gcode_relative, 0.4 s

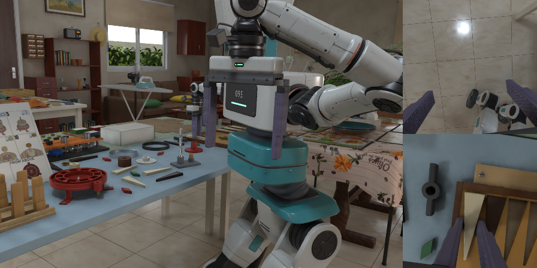R -17 -782 32, 0 0 -100, -86 -51 -1, 25. L 360 420 271, 0 0 -100, 56 -83 0, 128. Base. Camera 680 1008 427, -37 -91 -20, -93 37 3

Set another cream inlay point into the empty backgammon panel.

T1 G91 G1 X-0.7 Y1.7 Z8.9 A0.0 B0.0 C0.0 S36.4
